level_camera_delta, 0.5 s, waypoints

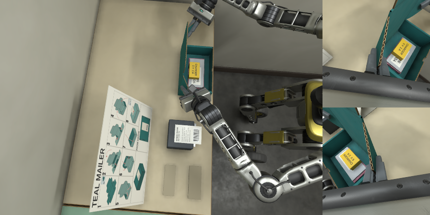R 133 870 592, -51 61 -61, -77 -1 63, 2. L 107 871 329, -35 61 71, 90 2 43, 2. Base. Camera 1011, 1 96 27, 100 -1 0

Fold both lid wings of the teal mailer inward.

R509501489499550500498 L512501508501453500498
